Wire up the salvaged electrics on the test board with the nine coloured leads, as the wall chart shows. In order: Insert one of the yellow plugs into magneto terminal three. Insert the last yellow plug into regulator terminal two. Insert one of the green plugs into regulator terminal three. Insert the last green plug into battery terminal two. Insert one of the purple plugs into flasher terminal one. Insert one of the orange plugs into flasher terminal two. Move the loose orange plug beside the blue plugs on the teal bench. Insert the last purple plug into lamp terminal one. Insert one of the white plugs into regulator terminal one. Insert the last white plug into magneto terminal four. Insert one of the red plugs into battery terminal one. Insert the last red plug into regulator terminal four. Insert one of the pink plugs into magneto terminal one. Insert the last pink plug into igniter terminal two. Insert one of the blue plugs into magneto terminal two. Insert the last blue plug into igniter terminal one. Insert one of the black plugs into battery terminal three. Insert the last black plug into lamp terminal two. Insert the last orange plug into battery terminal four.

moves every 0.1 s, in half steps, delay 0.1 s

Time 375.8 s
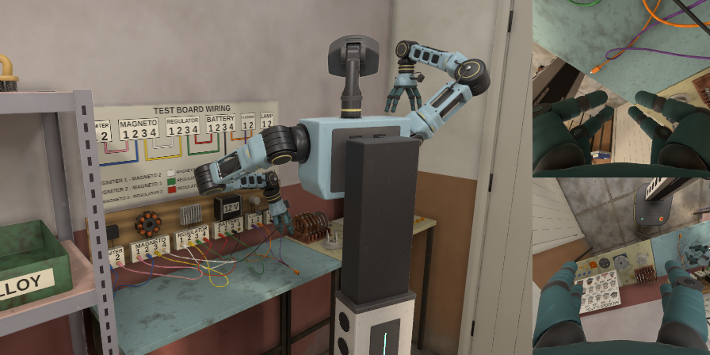C513 R632517633500600500407500463112t519434631i519566631m481566631r481434631e663490569 L517637611535593492521500598029t519523609i519477609m481482631r481518631e450570557

L514520457500578500500
L514530457500580500500
L515538460500580500500
L514554466500578500500
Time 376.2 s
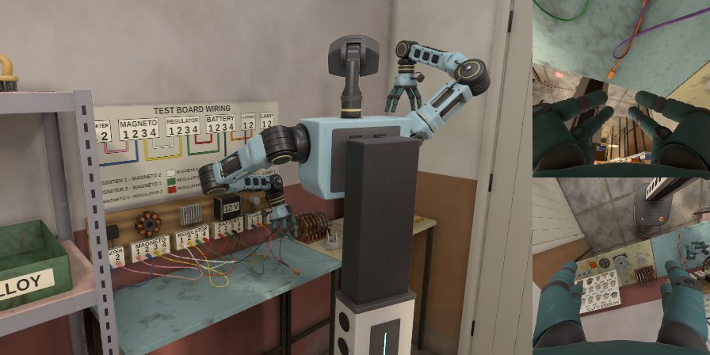C513 R632517633500600500407500463112t519434631i519566631m481566631r481434631e663490569 L519641604528593479560500580029t519523609i519477609m481482631r481518631e453571561

L514564472500574500500
L513572479500562500500
L510572487502550500500
L505562495502532500500
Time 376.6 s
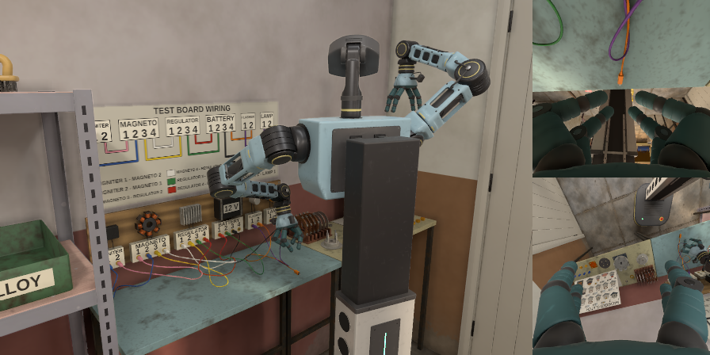C513 R632517633500600500407500463112t519434631i519566631m481566631r481434631e663490569 L521652601519593469585500553029t519523609i519477609m481482631r481518631e460575566

L502548496
L501530496
L500516498
hold
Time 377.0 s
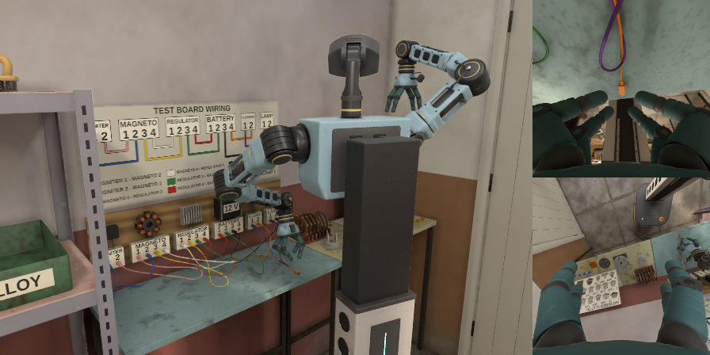C513 R632517633500600500407500463112t519434631i519566631m481566631r481434631e663490569 L521658600517593468588500547029t519523609i519477609m481482631r481518631e463577567

hold
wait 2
L498504498
L499510496
L499520494500498500500
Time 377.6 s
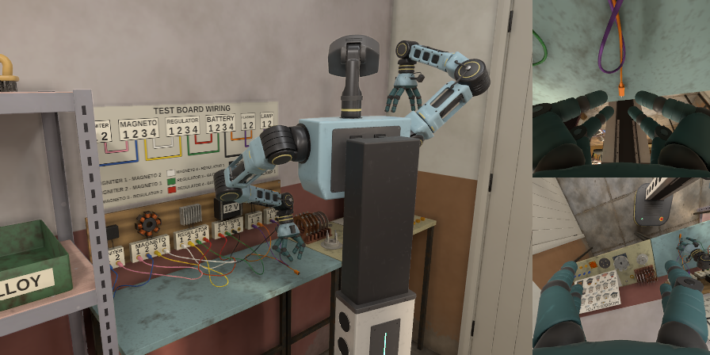C513 R632517633500600500407500463112t519434631i519566631m481566631r481434631e663490569 L521659601517594469588500547029t519523609i519477609m481482631r481518631e463577567

L501530492500496500500
L501540492
L501544494502496500500
L501542494
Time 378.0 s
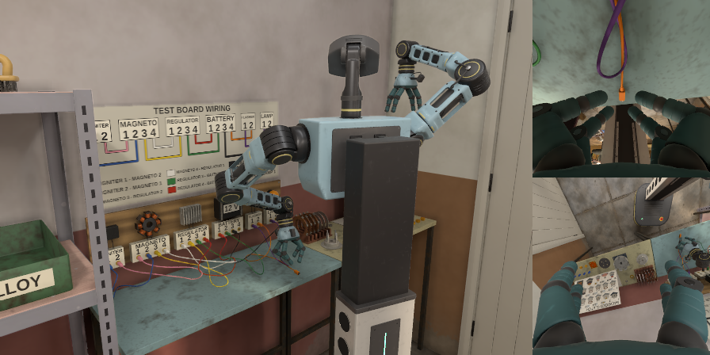C513 R632517633500600500407500463112t519434631i519566631m481566631r481434631e663490569 L521664600517593469588500548029t519523609i519477609m481482631r481518631e465580567

L499538496
L499528496
L498520498
hold
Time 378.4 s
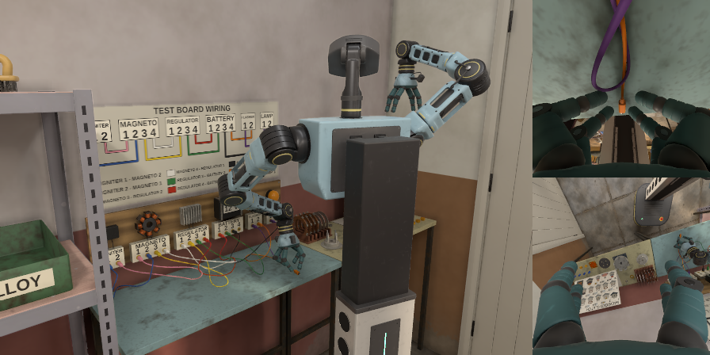C513 R632517633500600500407500463112t519434631i519566631m481566631r481434631e663490569 L521669600517594469587500549029t519523609i519477609m481482631r481518631e467581566

L500506498
hold
hold
hold
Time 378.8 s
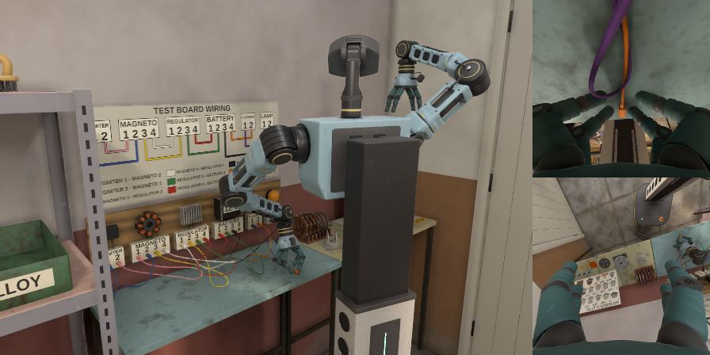C513 R632517633500600500407500463112t519434631i519566631m481566631r481434631e663490569 L521671600517594470587500549029t519523609i519477609m481482631r481518631e467582566

Lm500507500r500492500
Lm500510500r500490500
hold
Lm500506500
Lm500509499r500492499
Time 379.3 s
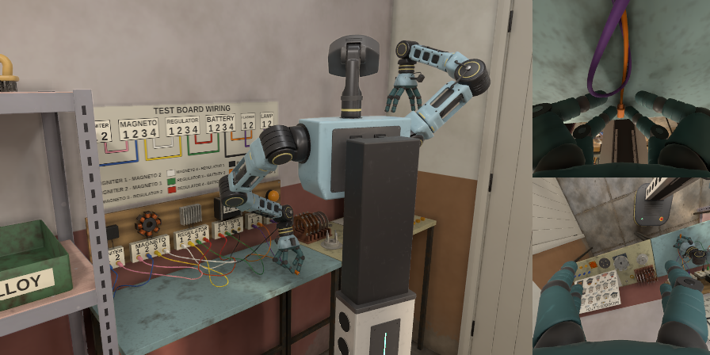C513 R632517633500600500407500463112t519434631i519566631m481566631r481434631e663490569 L521670600517594470587500549029t519523609i519477609m481488632r481512632e467582566

Lm500512498r500489497
Lm500513497r500486496
Lm500515495r500484494
Lm500518492r500482492
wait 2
L501488496
L501472494500496500500
L497448490500482500500
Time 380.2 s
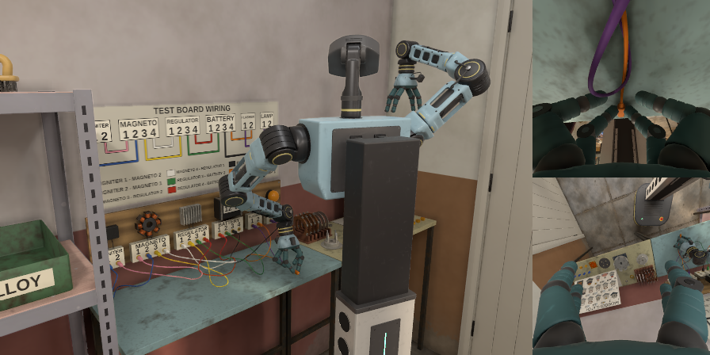C513 R632517633500600500407500463112t519434631i519566631m481566631r481434631e663490569 L521669599517594470587500549029t519523609i519477609m481489633r481511633e466581566

L493430489500464498500
L485420488500446498500
L479418489500432498500
L475424493498424500500e436464445
